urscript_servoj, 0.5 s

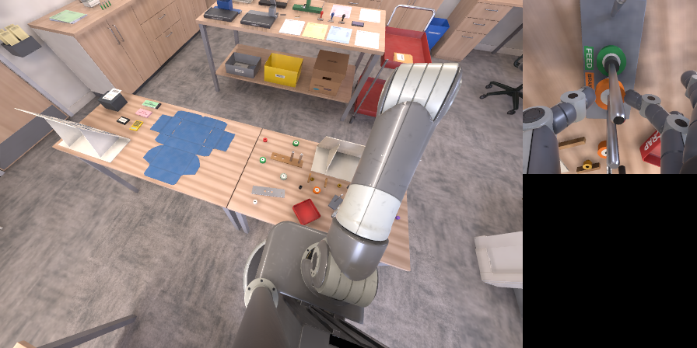R joints -2 46 -27 129 56 25 116, 414 -151 864, -2 1 -100, -93 36 3, 34, tips 0 -30 175, 30 95 176, 0 28 178, -30 94 176. Torso joints 871. Base. Camera 2 177 1722, 45 15 -88, 31 -95 0
servoj([-0.0398, 0.7966, -0.4677, 2.2481, 0.9794, 0.4320, 2.0310])
rq_move(197)
set_thumb([0.000, -0.030, 0.175])
set_index([0.030, 0.095, 0.176])
set_middle([0.000, 0.028, 0.178])
set_ring([-0.030, 0.094, 0.176])
set_torso([0.871])
set_base([0.000, 0.000, 0.0000])

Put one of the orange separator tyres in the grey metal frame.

servoj([-0.0151, 0.8097, -0.4409, 2.2439, 1.0161, 0.4086, 2.0053])
rq_move(180)
set_thumb([0.000, -0.035, 0.176])
set_middle([0.000, 0.034, 0.178])
set_ring([-0.030, 0.095, 0.176])
set_base([0.000, 0.000, -0.0006])
